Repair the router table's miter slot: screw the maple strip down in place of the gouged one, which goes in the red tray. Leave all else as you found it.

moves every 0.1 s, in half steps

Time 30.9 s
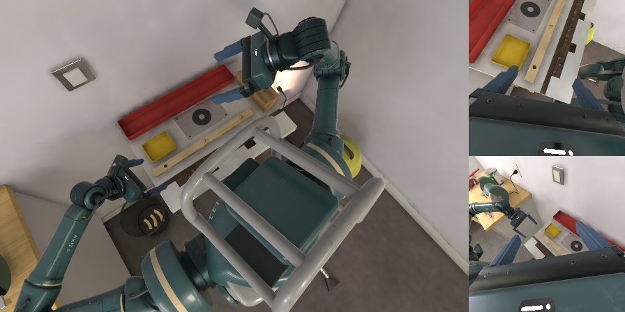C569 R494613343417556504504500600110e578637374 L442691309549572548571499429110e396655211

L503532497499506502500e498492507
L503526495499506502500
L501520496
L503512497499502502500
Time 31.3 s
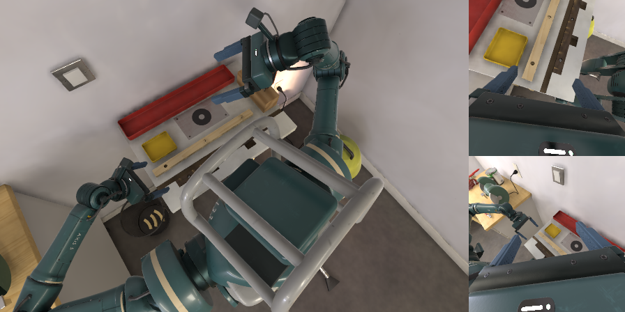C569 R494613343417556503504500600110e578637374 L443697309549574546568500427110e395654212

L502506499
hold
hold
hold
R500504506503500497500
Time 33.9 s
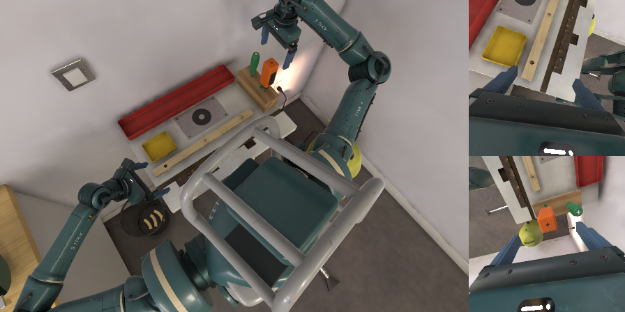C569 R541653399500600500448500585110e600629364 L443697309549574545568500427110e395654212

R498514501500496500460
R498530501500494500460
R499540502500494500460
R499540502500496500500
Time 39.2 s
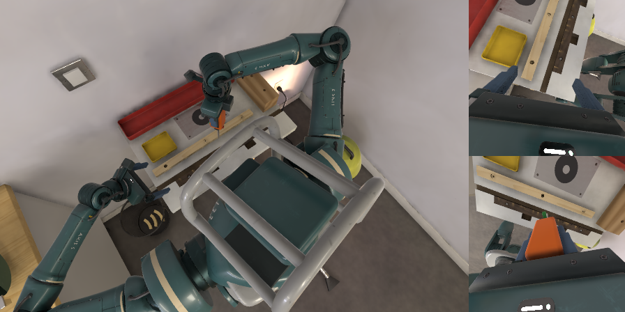C569 R493666345501600500540500592042e564614368 L443698309549574545568500427110e395654212

R439514430501538502500
R439514430501536502500
R440514428498536501500
R438514428498538501500
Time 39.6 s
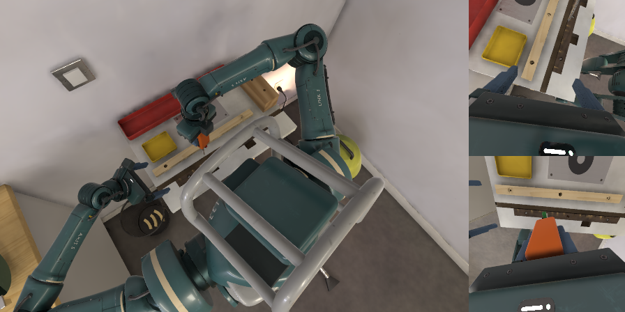C569 R480670330501600500563500577042e546609364 L443697309549574545568500427110e395654212

R439516432500538500500
R445524437501534502500
R453534445501528502500
R472540468500516500500
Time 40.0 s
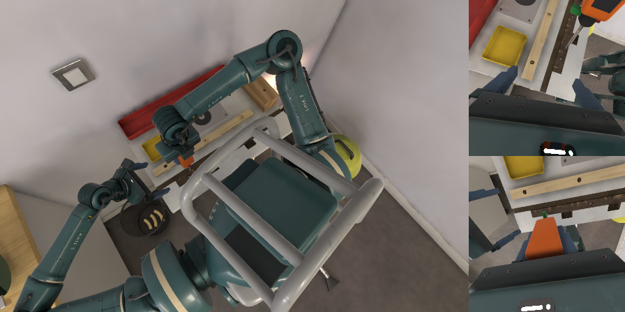C569 R468675316500600500580500560042e530607356 L443698309549574545568500427110e395654212

R491538490498506501500
R501522502
hold
R500498500
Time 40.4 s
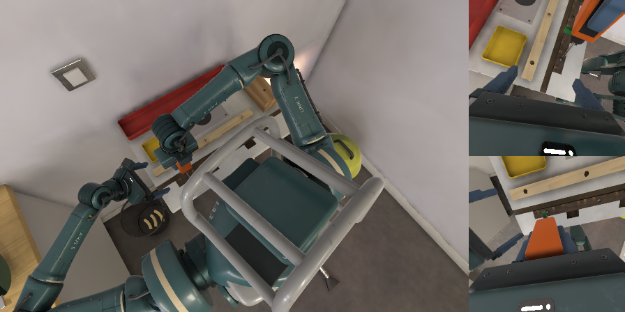C569 R467681315500600499582500557042e528609356 L443697309549574545568500427110e395654212

hold
hold
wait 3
R500500500
hold
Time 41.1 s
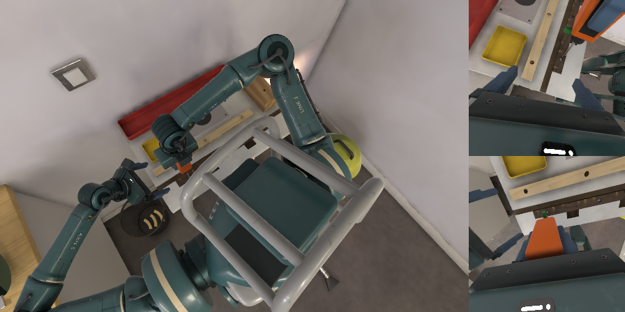C569 R467681315500600499582500557042e528609356 L443698309549574545568500427110e395654212

hold
hold
R500502500
R501508502
R501510504
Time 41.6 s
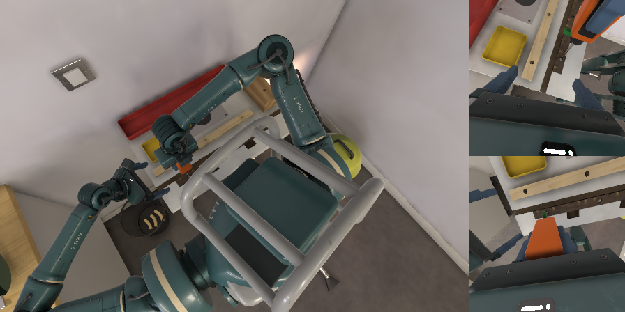C569 R467682315500600499582500557042e528610356 L443698309549574545568500427110e395654212

R501508502
R502506499
R502506499
R500508500
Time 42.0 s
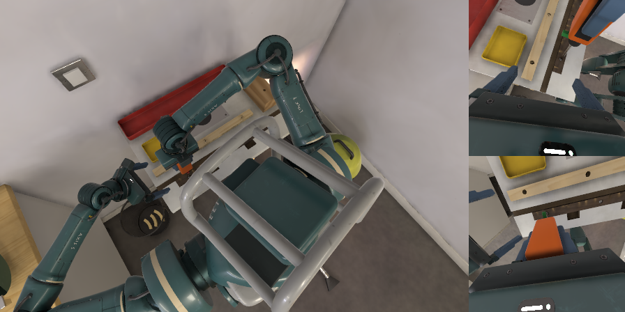C569 R467683315500600500582500557042e527610357 L443697309549574545568500427110e395654212

R500508500
R500510500
R500512500
hold
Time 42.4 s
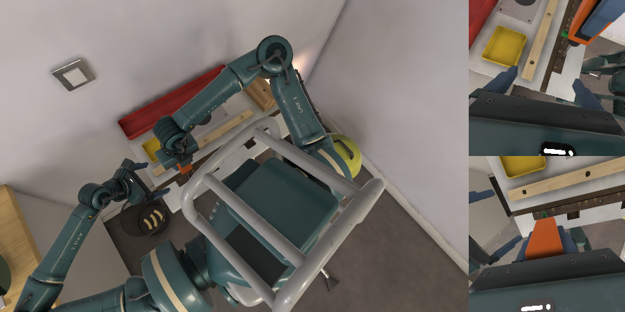C569 R467683315500600500582500557042e527610356 L443697308549574545568500427110e395654212

R500514500500500500500
R500514500
R500512500
hold
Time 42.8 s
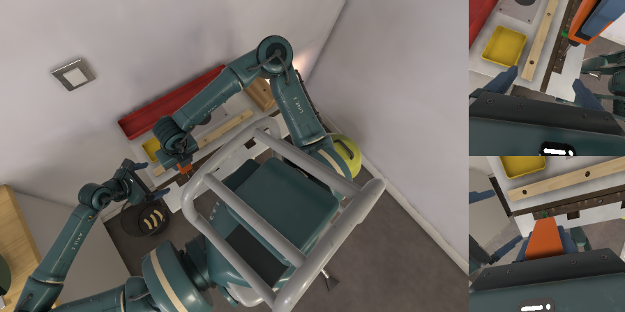C569 R467683315500600500582500557042e527610356 L443698308549574545568500427110e395654212

hold
hold
R500514500
R500512500
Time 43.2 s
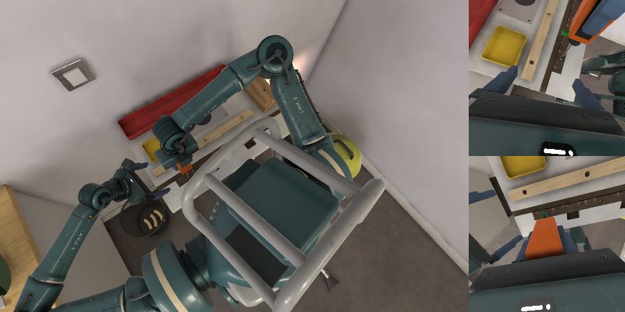C569 R467683315500600500582500557042e527610356 L443697308549574545568500427110e395654212

hold
hold
R500514500
R500514500
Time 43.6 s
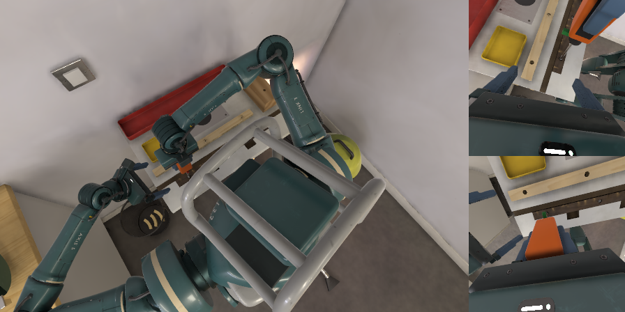C569 R467682315500600500582500557042e527610356 L443697308549574545568500427110e395654212

R500512500
hold
hold
R500514500
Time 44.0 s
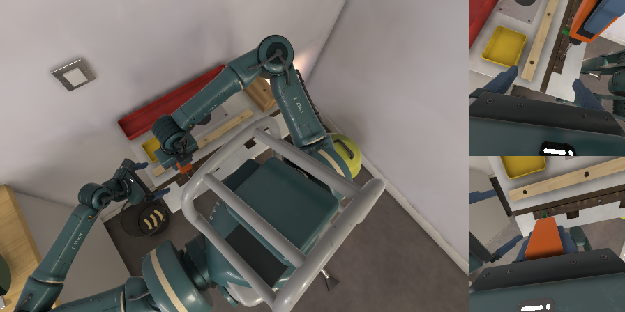C569 R467682315500600500582500557042e527610356 L443697308549574545568500427110e395654212

hold
R501514502
R500514500
R500514500
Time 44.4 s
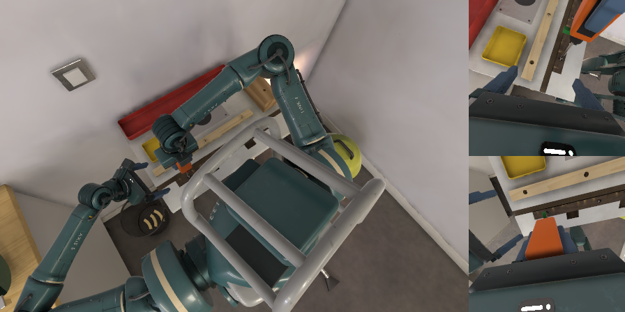C569 R467681315500600500582500557042e528610356 L443697308549574545568500427110e395654212

R500514500
R500514500
R500514500
hold
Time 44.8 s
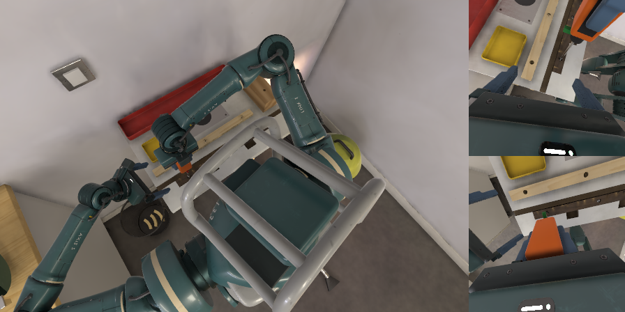C569 R467681315500600500582500557042e528609356 L443697308549574545568500427110e395654212

hold
hold
R501498502 L507504504500500500460
R503478503 L514506506500500500460
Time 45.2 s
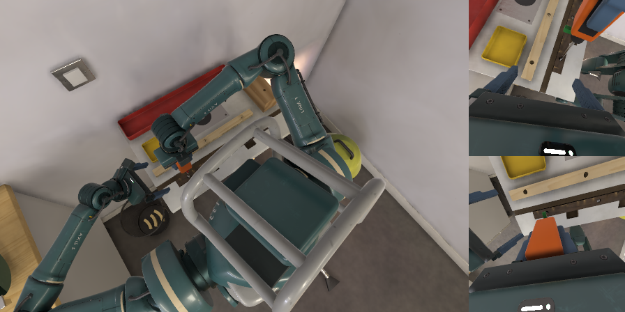C569 R467680315500600500582500557042e528609356 L443698309549574546568500427105e395654212

R518458512 L523508508498498501460
R536450523 L529508508499498502460
R559468539 L538512510499498502460
R575490551 L543514513499498502460
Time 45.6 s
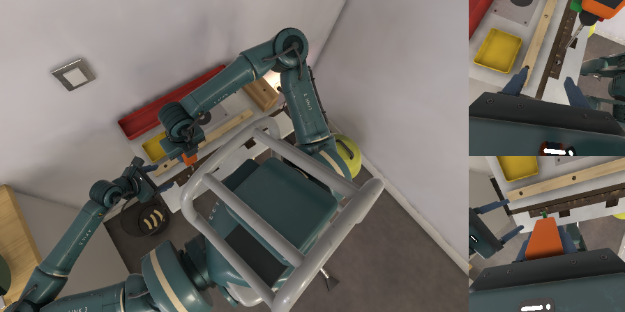C569 R474673320500600500582500557042e538607359 L449700311548575545569500427069e394656217

R580500556501500498500 L546516514498498501460
R581500558 L546516516499498502460
R580502556 L546516514499498502500e497508549
R580504556 L546516514499498502500e497506549
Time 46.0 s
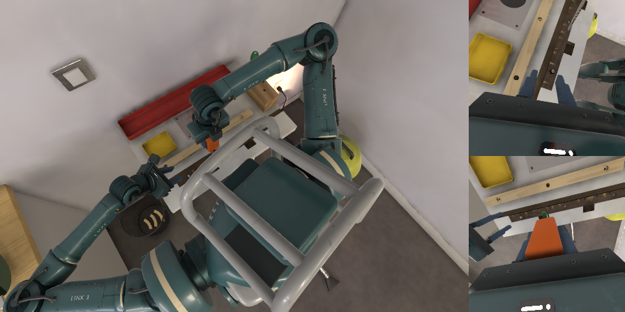C569 R491673332500600500582500557042e558610366 L459703314546577545569500428033e393658227

R574510550 L543518513
R562520543501502498500 L536520510500498500500
R536528525e541518505 L523524506
R513532509e511510503 L511524503500498500500
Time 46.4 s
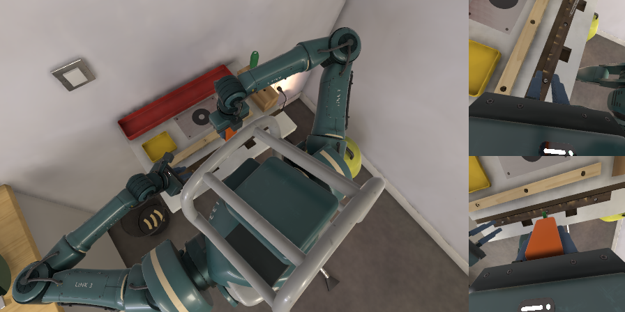C569 R504677341501600500582499557042e573615368 L467707316545577545570500429020e394661235

R500520500e499504502 L502522501
L500516500
hold
hold
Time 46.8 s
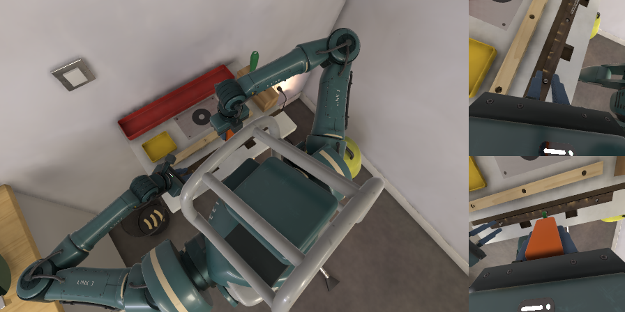C569 R504680341502600501582498557042e572615369 L467711316545577545571500429020e394663235

hold
R498502499
R495510497
R495514497
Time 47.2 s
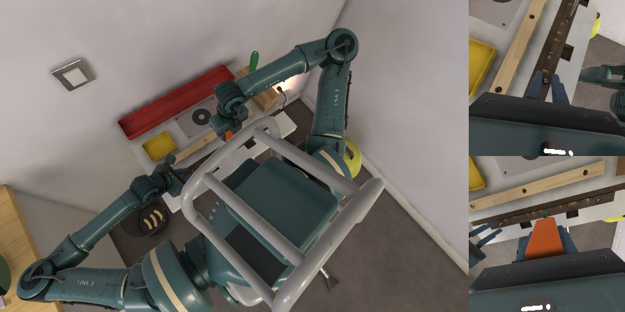C569 R503682341502600501582498557042e572616369 L467711316545577545571500429020e394663235

R498512499
R500508500
R500506500
R500506500
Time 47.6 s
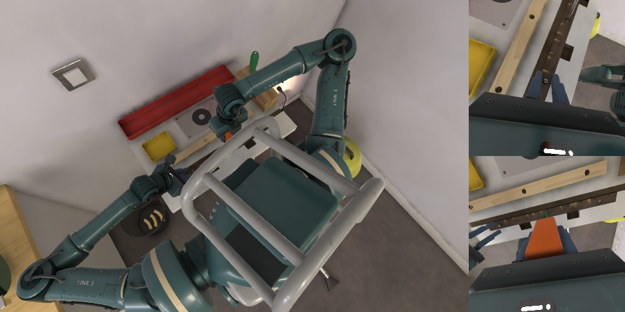C569 R503683341502600501582498557042e571616369 L467711316545577545571500429020e394663235

R500508500
R500510500
hold
R502512499
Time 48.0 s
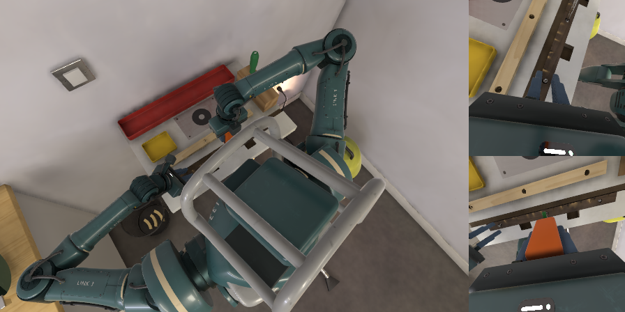C569 R503683341502600501582498557042e571616369 L467711316545577545571500429020e394663235

hold
hold
R500512500
R500512500
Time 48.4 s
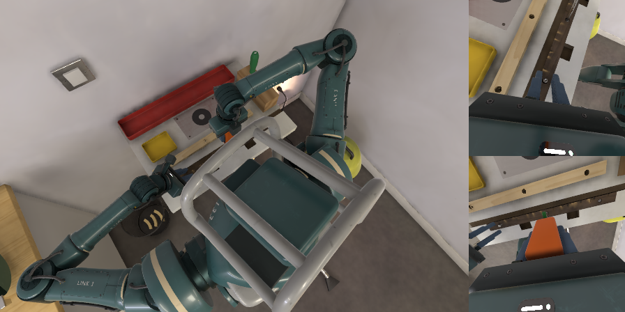C569 R503683341502600501582498557042e571616369 L467711316545577545571500429020e394663235

hold
hold
hold
hold
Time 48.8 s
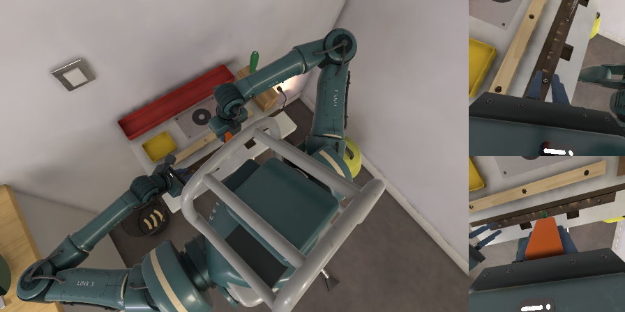C569 R503682340502600502582498557042e571616369 L467711316545577545571500429020e394663235

L499510502
R500514500 L500520500
L500524500
R502510499 L500522500
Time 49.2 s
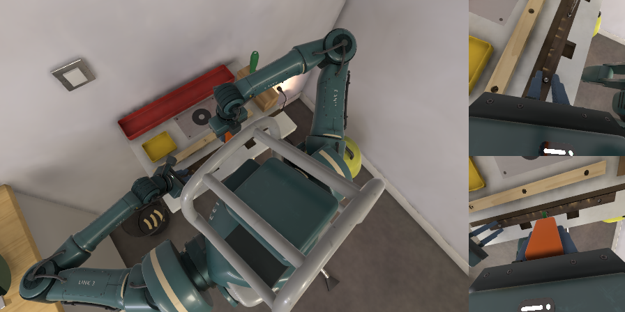C569 R503682340502600501582498557042e570616369 L467714316545577545571500429020e394664235

L500514500
hold
R500512500
L499500502498500501480
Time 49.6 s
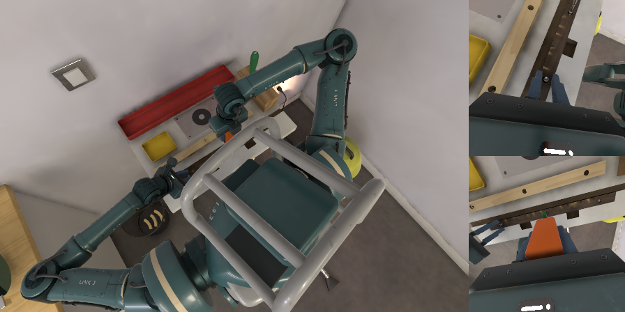C569 R503682341502600501582498557042e571616369 L467716316545577545571500429020e394665235

hold
L499500502500500500500
R502512499
hold
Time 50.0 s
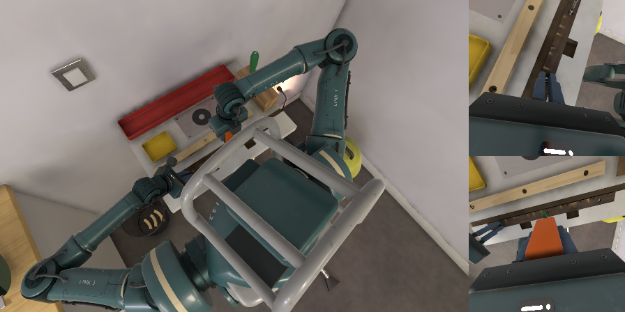C569 R503682340502600501582498557042e571616369 L467716316545577545571500429008e394665235

hold
R500514500
R500514500
R500512500
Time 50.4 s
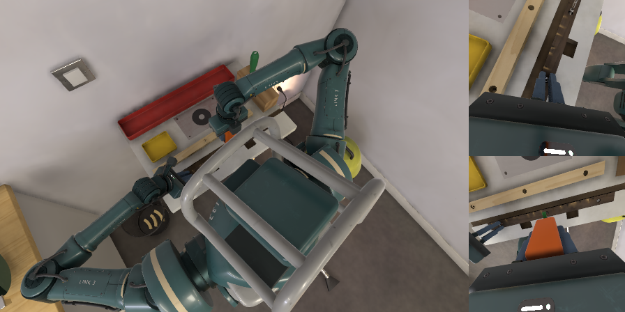C569 R503681340502600501582498556042e571616369 L467716316545577545571500429008e394665235

hold
hold
R500514500
R500512500
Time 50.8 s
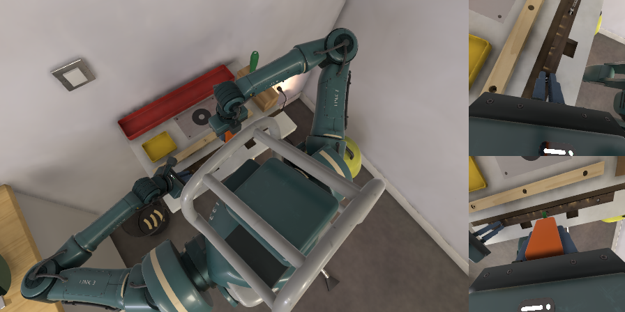C569 R503681340502600501582498556042e571616369 L467716316545577545571500429008e394665235

hold
hold
R502514499
hold
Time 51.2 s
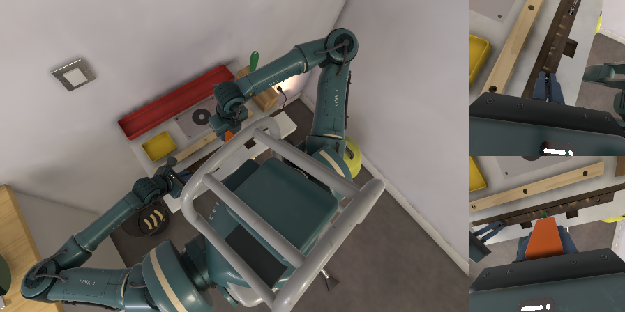C569 R503680340501600502582498557042e571615369 L467716316545577545571500429008e394665235

hold
R500512500
hold
hold
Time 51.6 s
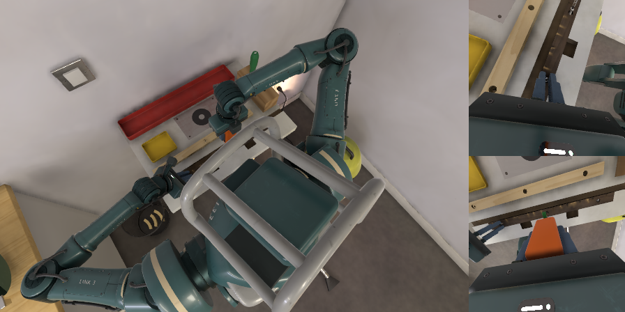C569 R503680341502600501582498557042e571616369 L467716316545577545571500429008e394665235

R502510499 L500498500
R502496499 L500484500
R505478503 L497466503
R518458513 L487446506
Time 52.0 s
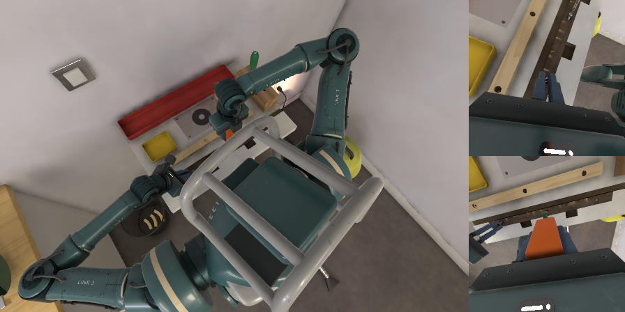C569 R504678341502600501582498557042e572615368 L467711316545577545571500429008e394664235

R536450525 L474440511
R559468539 L448458523
R573490552 L426486533
R581502558500500500500 L417500538e500490492
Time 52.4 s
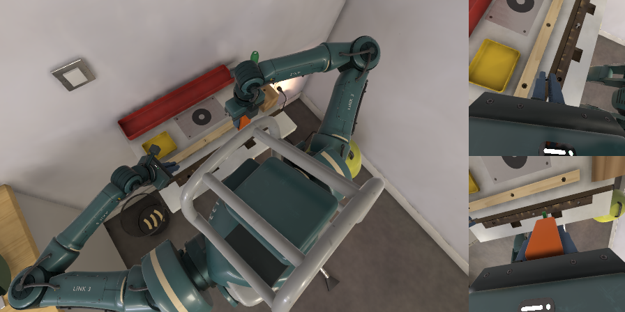C569 R517673350501600500582499557042e587619367 L455703322545577545571500429008e393659232

R583504558 L424504534e498490494
R585504557500498500500 L450514521
R583504558 L476524509
R575512553500500500500 L495520504
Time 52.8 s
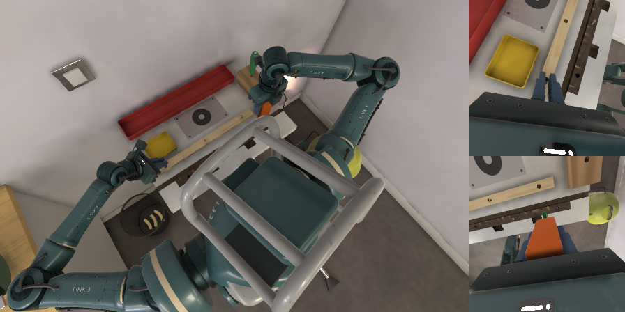C569 R534674362500600500582500557042e606630361 L445707326545577545571500429008e393658232

R563522545
R539530528
R513532511
R501520502
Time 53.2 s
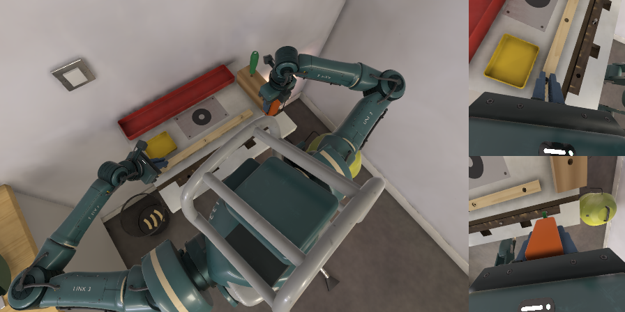C569 R541680367500600500582500557042e614638356 L446707326545577545571500429008e393659232

hold
hold
L499506498
L497510497
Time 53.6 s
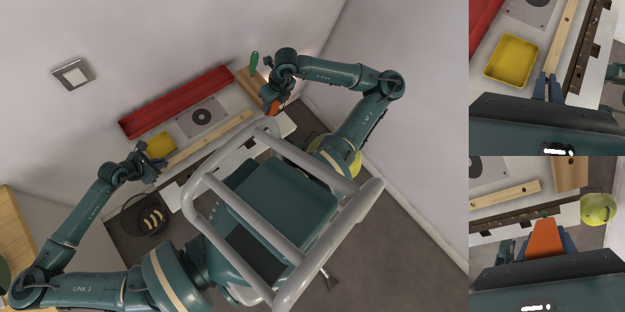C569 R541680367500600500582500557042e614638356 L446708325545577545571500429008e393659232

L497516497
L500516500
L500512500
L500504500
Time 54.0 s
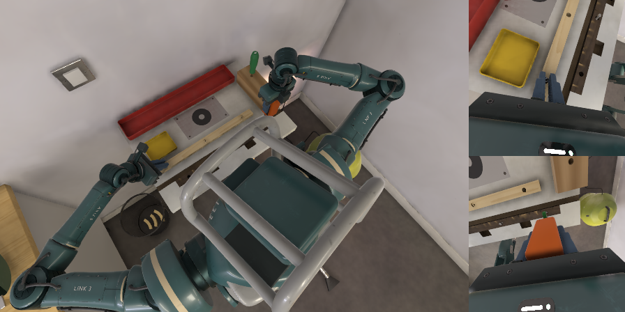C569 R541680367500600500582500557042e614638356 L445710325545577545571500429008e393660232

hold
hold
L500504500
L500508500500502500512
hold
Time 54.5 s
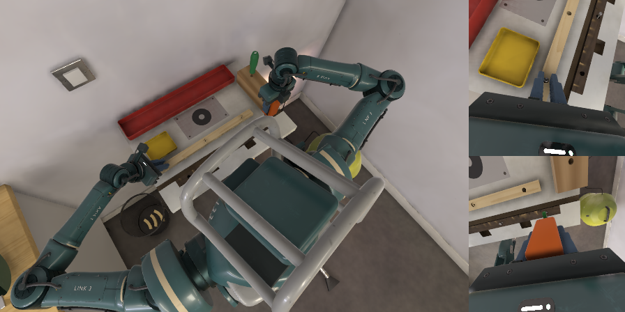C569 R541680367500600500582500557042e614638356 L445711325545577545570500429017e393660232

L500502500500500500500
hold
L502496499
L500482500
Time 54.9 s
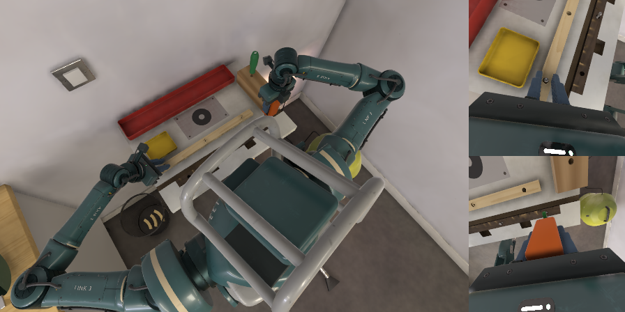C569 R541680367500600500582500557042e614638356 L445711325545577545570500429020e393660232

L502468501
L523462506
L549466513500498500500
L574480520502496499500
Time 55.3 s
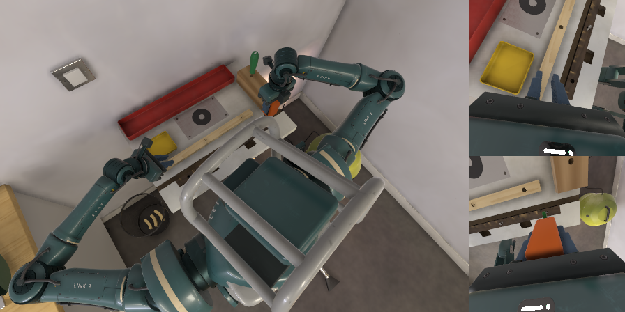C569 R541680367500600500582500557042e614638356 L452704327545577545571500430020e393658235

L593496526502496499500
L601504527501496498500
L601506527501496498500e521512588
L601504527501496498500
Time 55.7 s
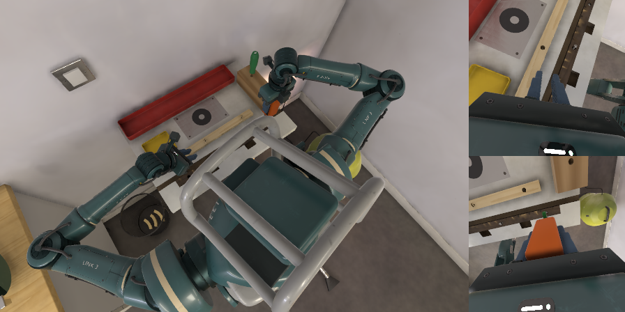C569 R541680367500600500582500557042e614638356 L473704333544576547573500432020e396661251

L599502528502496499500
L599504528502496499500
L601504527501496498500
L596508525501496498500
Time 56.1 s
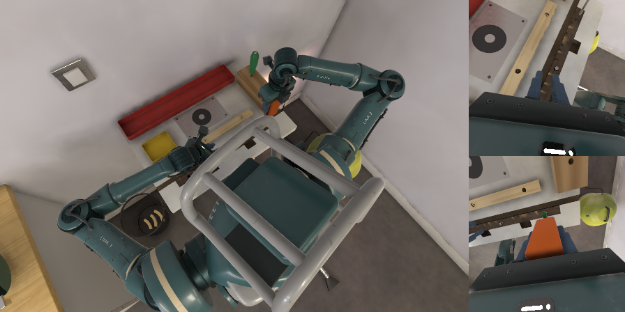C569 R541680367500600500582500557042e614638356 L495706339544576548575499433020e406666271

L585512522501496498500e555522568
L554522514
L523530506
L504522501
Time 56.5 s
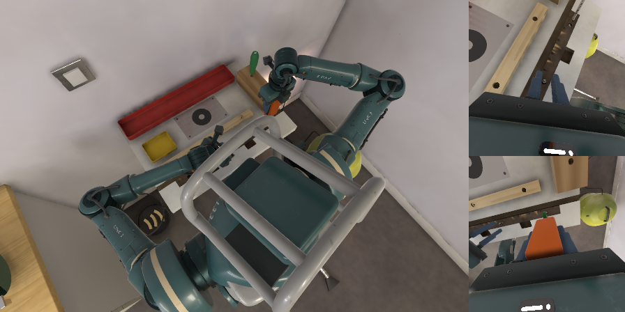C569 R541680367500600500582500557042e614638356 L504711341544576549576499434020e414670280

hold
L500500500
hold
R499500498
R498506499
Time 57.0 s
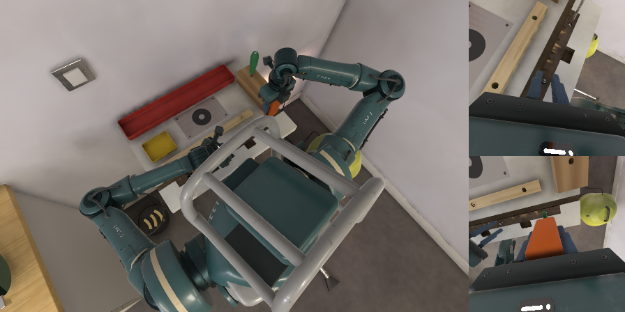C569 R541681367500600500582500557042e614638356 L504711342544575549575499434020e414671280

R496510499 L499500498
R498510499
R498508499
R500506500 L500500500
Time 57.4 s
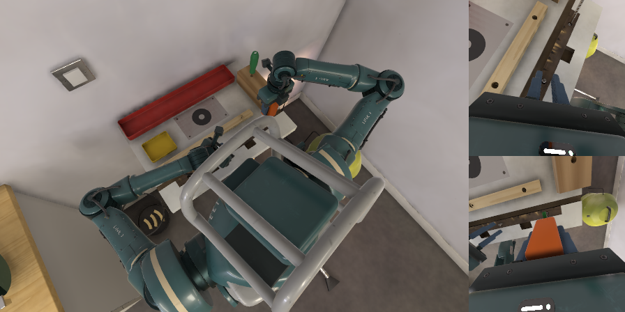C569 R540683366501600500582500557042e614638356 L504711341544575549575499434020e414671280

R500504500
R500506500
R500508500
R500510500
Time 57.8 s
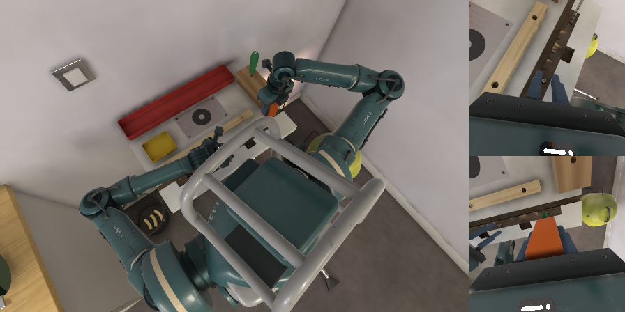C569 R541683366501600500582499557042e614638356 L504711341544575549575499434020e414671280

hold
R500512500
hold
hold
